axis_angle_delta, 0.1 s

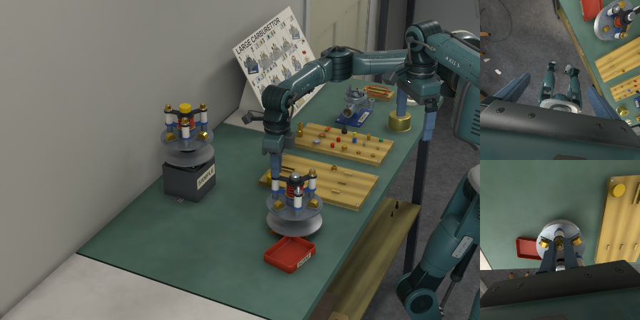R 581 -154 169, 0 0 -100, -57 -82 0, 14. L 340 93 393, 0 0 -100, 0 -100 0, 110. Base. Camera 1136 1393 1198, -24 -82 -52, -96 29 -2

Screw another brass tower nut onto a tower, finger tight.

right position: 0.1 0.0 0.0; rotation: -0.02 0.00 -1.00 29.5; gripper: 0.8
left position: 0.0 0.0 0.0
base: 0.0 0.0 0.0
